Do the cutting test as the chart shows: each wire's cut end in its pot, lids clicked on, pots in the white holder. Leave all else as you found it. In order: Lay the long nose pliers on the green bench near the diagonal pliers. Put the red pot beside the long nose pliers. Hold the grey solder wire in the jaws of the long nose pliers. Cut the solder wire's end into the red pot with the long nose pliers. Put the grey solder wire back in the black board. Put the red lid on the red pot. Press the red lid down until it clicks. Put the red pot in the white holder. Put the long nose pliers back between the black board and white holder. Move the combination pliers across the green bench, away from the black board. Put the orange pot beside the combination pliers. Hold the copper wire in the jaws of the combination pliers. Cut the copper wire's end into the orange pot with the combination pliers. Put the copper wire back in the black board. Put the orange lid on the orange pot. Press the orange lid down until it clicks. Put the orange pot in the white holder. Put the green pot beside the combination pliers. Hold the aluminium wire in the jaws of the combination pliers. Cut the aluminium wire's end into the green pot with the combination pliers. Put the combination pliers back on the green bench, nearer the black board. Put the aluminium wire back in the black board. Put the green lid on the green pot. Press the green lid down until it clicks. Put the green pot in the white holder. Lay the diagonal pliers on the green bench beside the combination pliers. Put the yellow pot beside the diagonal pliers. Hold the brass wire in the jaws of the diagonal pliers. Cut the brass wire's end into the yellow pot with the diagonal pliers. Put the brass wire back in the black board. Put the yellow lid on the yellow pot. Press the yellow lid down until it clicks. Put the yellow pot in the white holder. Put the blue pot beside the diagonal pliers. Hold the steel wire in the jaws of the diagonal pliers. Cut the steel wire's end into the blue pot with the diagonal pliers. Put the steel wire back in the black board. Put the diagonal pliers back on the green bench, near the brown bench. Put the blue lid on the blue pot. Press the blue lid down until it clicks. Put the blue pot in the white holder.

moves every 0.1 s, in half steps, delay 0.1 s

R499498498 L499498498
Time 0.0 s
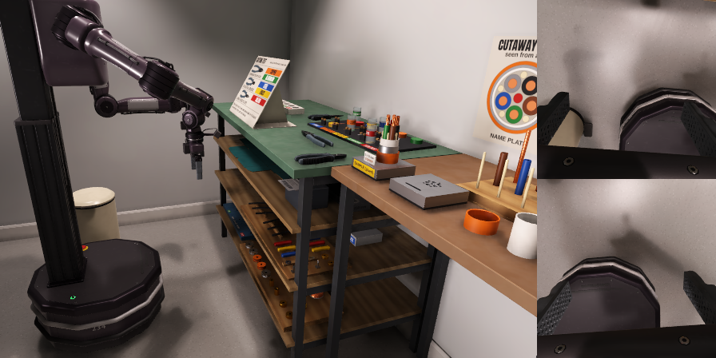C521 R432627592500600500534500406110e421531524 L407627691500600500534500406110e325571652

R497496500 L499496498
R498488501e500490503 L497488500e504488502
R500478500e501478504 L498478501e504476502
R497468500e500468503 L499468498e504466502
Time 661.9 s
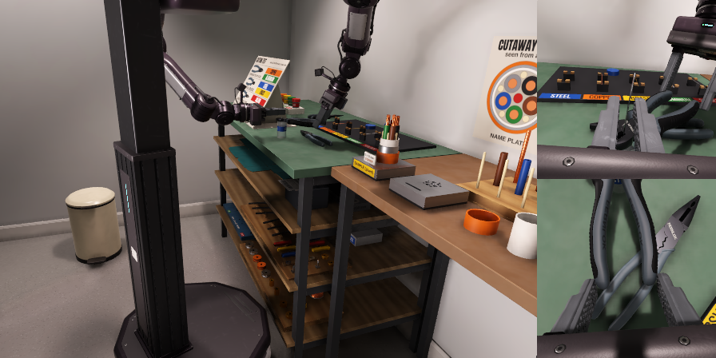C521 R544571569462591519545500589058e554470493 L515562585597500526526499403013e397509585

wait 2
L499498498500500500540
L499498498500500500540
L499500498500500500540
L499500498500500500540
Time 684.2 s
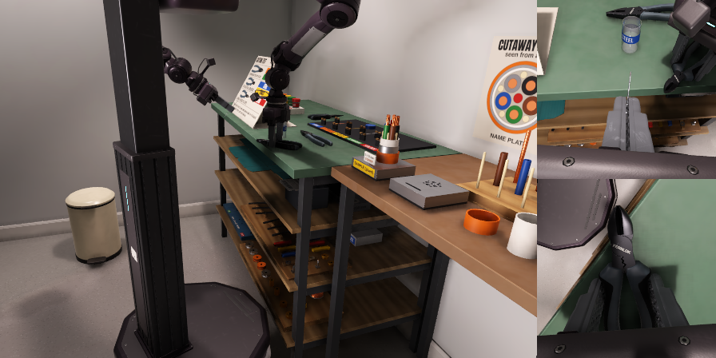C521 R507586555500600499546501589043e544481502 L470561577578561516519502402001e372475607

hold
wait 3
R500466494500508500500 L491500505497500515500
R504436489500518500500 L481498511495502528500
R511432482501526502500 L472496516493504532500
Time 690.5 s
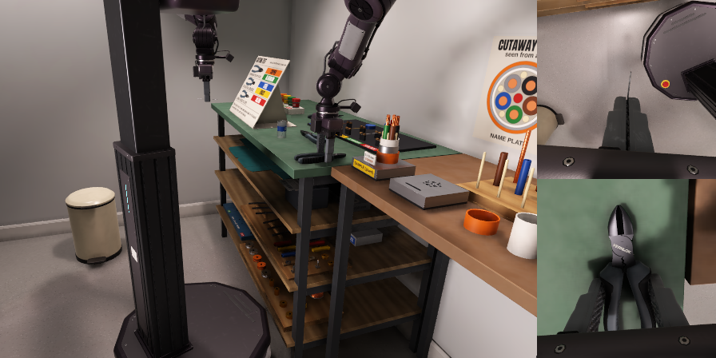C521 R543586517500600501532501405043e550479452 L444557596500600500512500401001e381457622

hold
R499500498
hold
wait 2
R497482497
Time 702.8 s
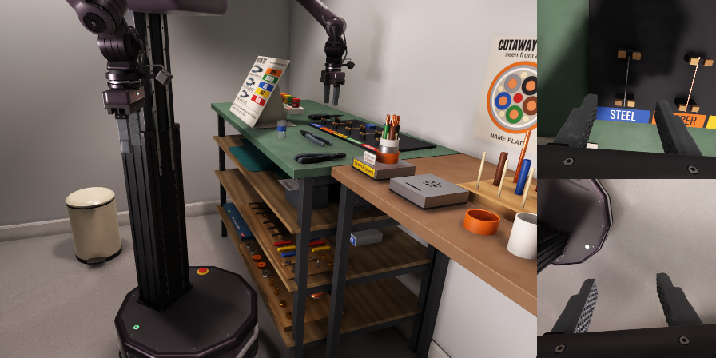C521 R425560449500600500504500400058e381439411 L565563635500600500539500408056e509444640

hold
L524500485503502492500
L551502467507504483500
L566504454507504481500
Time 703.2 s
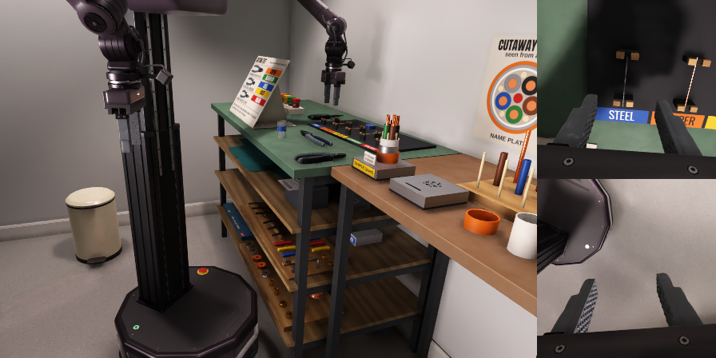C521 R425560449500600500504500400058e381439411 L567563634502600501538500408056e509445640

L575504446507504481500
L579506445507504481500
L578506446507504481500
L564502455507504481500
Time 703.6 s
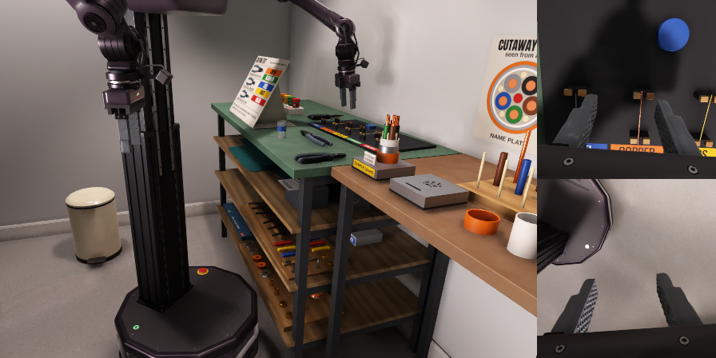C521 R425560449500600500504500400058e381439411 L584565623516598506535500406056e512457637

L549500465506504482500
L526500481504502489500
hold
hold
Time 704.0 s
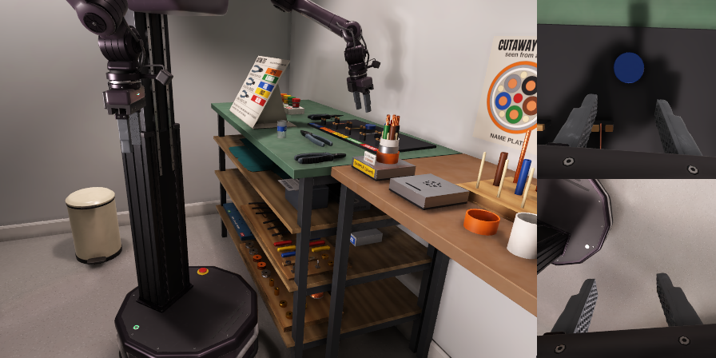C521 R425560449500600500504500400058e381439411 L595566615527596509533500406056e514464633

hold
L514518507
L529536509
L532546509
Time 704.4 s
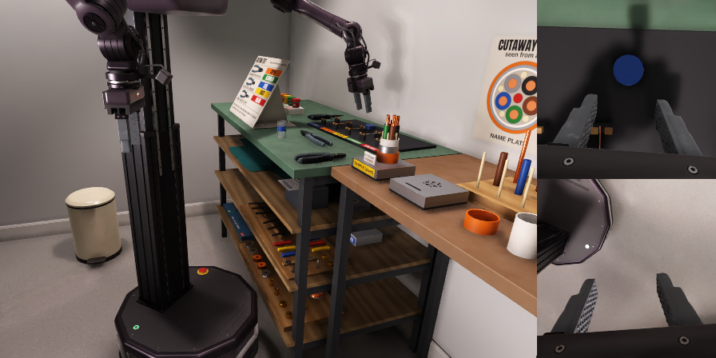C521 R425560449500600500504500400058e381439411 L597567616528596510533500406056e515466632

L528544511
L519540507
L512534505
L507530505
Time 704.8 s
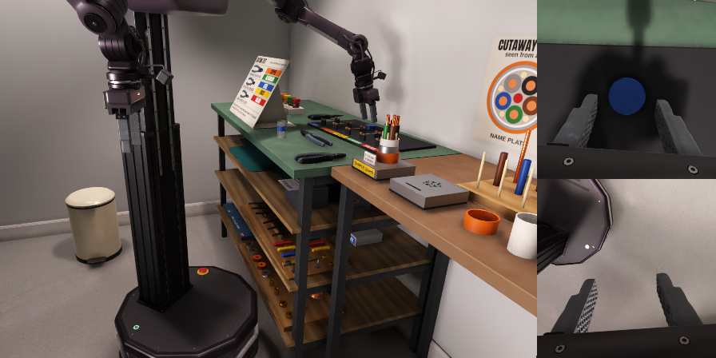C521 R425560449500600500504500400058e381439411 L603577618527596509533500406056e519475623

L505526503
L501514502
L502502499
hold
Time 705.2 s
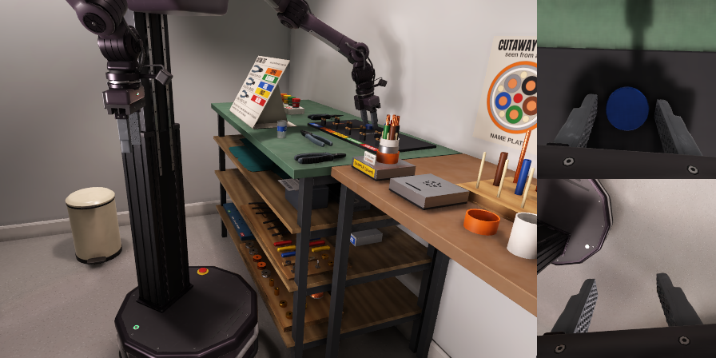C521 R425560449500600500504500400058e381438411 L605583619527596509533500406056e521479618

L497498500
L496498501502500499460
L496498501502500499460
L497498500500500500460
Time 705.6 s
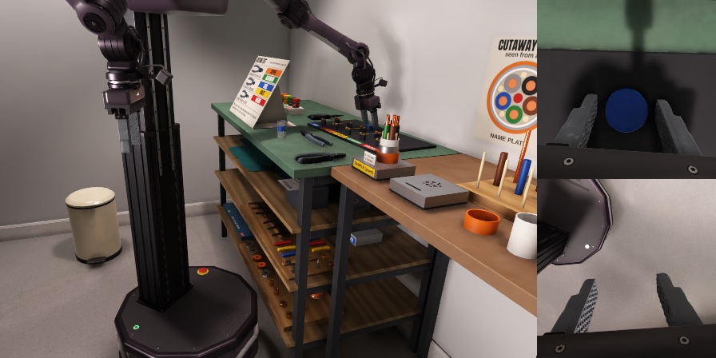C521 R425560449500600500504500400058e381438411 L605583619528596510533500406056e521479618

hold
L499498498500500500460
L497498500500500500460
hold
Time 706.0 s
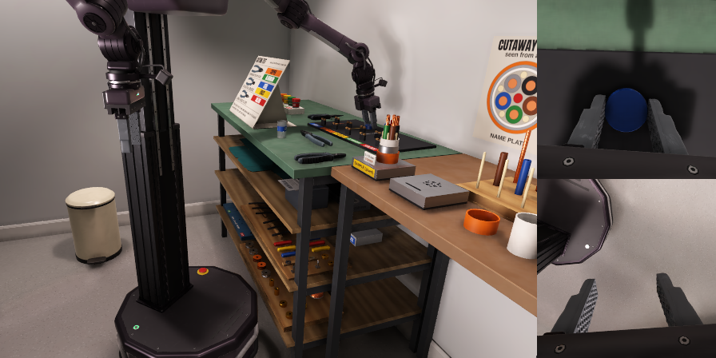C521 R425560449500600500504500400058e381439411 L605583619528596510533500406039e521479618

hold
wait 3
L493466498500502500500
L485436495500506500500e486456549
L463428487500510500500
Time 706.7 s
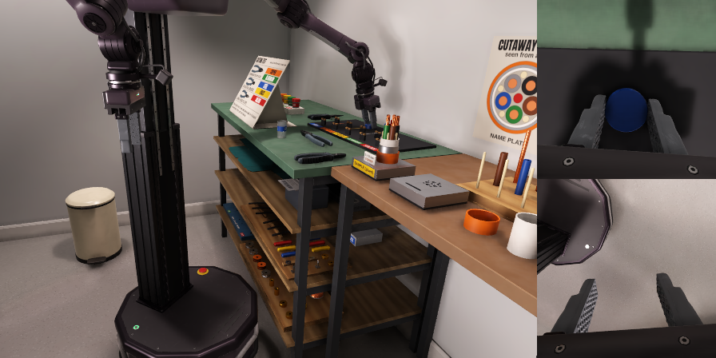C521 R425560449500600500504500400058e381439411 L605581618528596510532500405039e520477620

L437436475500514500500
L419456467500520500500
L409474462498522501500
L404484459498522501500
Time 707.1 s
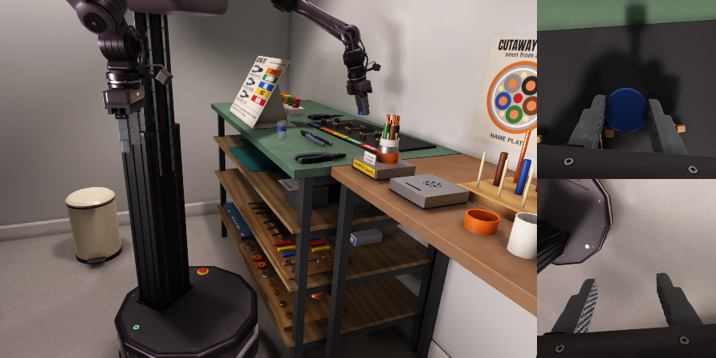C521 R425560449500600500504500400058e381439411 L593568614529595507522501402039e513463634

L404484459500522500500
L404486459499524498500
L404486459497524500500
L402484460498522501500
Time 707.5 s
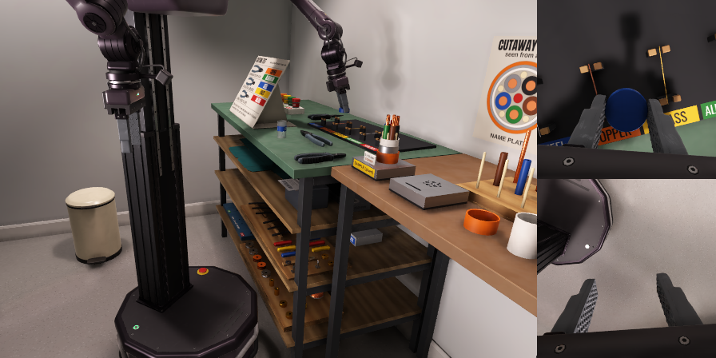C521 R425560449500600500504500400058e381439411 L572564605530595502504501400039e509447640

L404486462500522500500
L405490463500522500500
L403492464500522500500
L402494466498522501500
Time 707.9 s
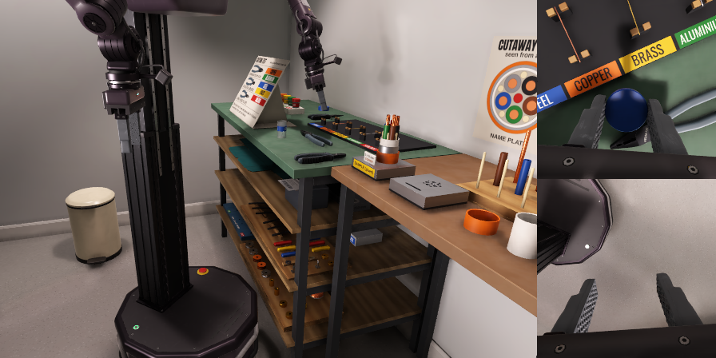C521 R425560449500600500504500400058e381439411 L551562596530595497487500401039e508435641

L400496467498524501500
L403496467500524500500
L404498469500522500500
L416498472500522500500
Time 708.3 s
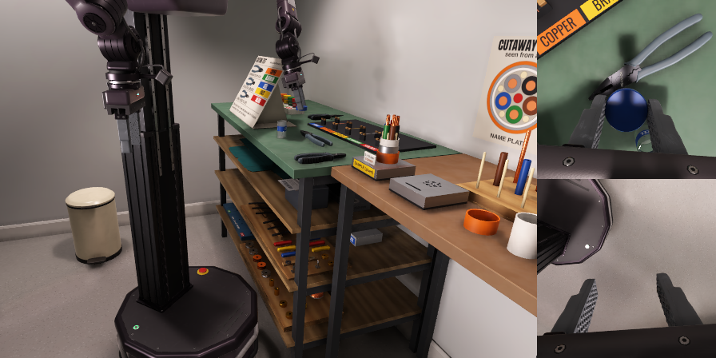C521 R425560449500600500504500400058e381439411 L530561588528596491470500405039e509431640

L432498477500520500500
L460498487500512500500
hold
hold
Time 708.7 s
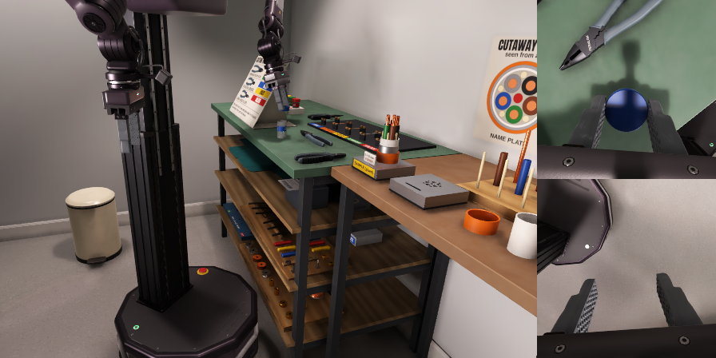C521 R425560449500600500504500400058e381439411 L515560583527596488457500410039e509433640

hold
hold
hold
L494518505500502500500
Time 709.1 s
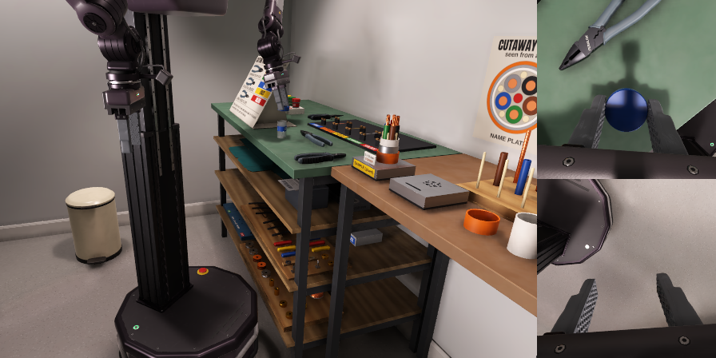C521 R425560449500600500504500400058e381439411 L515560583527596488457500410039e509433640

L489536509
L492538507
L495530504
L497524503
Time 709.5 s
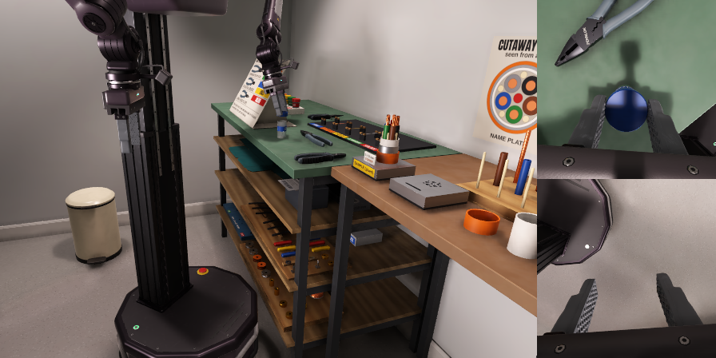C521 R425560449500600500504500400058e381439411 L514566584527596487456500410039e508439641

L496520501
L497516500
L498512501
L497516503498500501500
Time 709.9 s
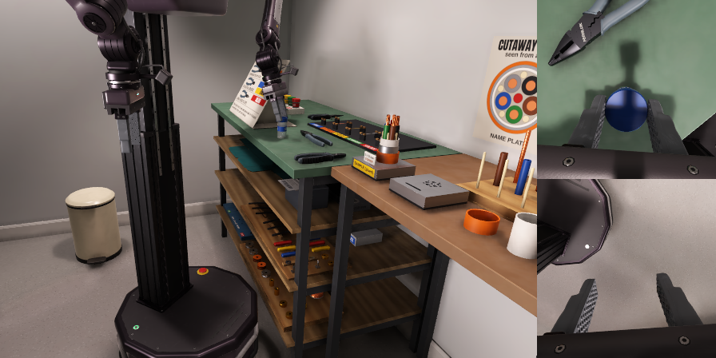C521 R425560449500600500504500400058e381439411 L514571584527595487456500410039e507444641

L498518501
hold
L501510504
hold
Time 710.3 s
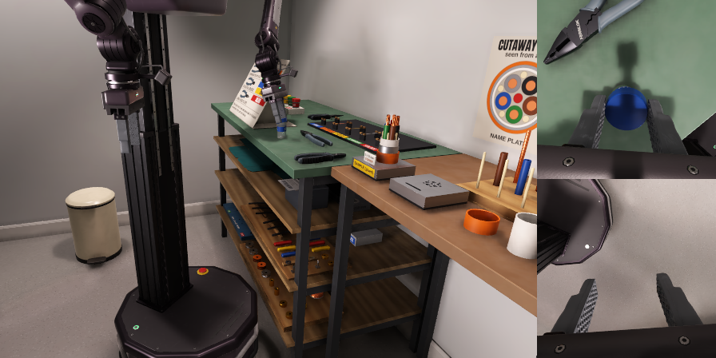C521 R424560449500600500504500400058e381439411 L514572584527595486457499410039e507445642

hold
hold
L501504504
L501498504
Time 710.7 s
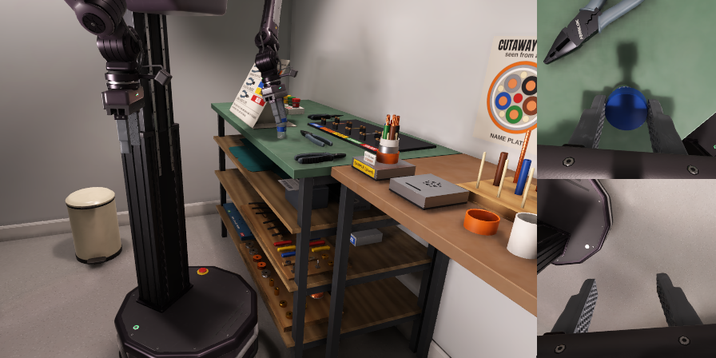C521 R424560449500600500504500400058e381439411 L514572584527595486456499410039e507445642

L500492503
L498486501
L498480501
L498478501
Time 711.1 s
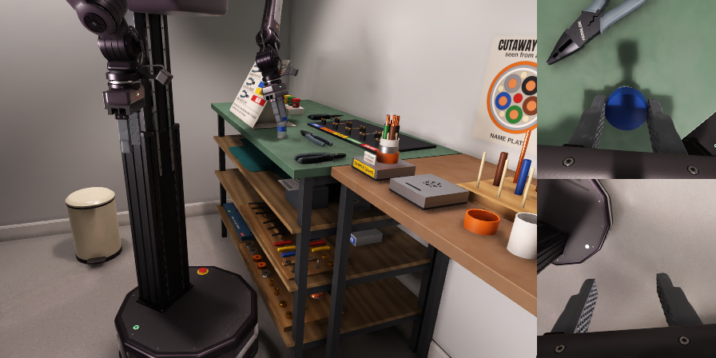C521 R425560449500600500504500400058e381439411 L514571584526596487456499410039e507443641

L497476500
L498476501
L498484501
hold
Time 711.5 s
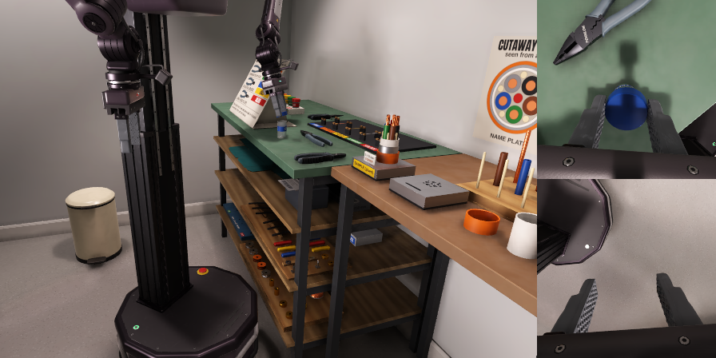C521 R425560449500600500504500400058e381439411 L514566585526596487456500410039e508438641

hold
hold
L499498498505500512500
L500496497512500524500
